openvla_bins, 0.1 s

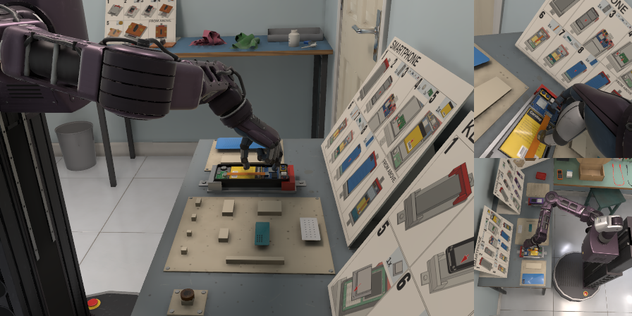R 49 15 902, -3 88 48, 100 6 -4, 29, tips 13 11 104, 13 67 105, 5 37 62, -9 33 56, -18 33 50. Base. Camera 1234, -4 -91 -41

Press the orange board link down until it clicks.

128 128 128 128 128 128 18 129 140 126 129 115 126 128 129 126 128 128 128 128 128 128 128 128 128
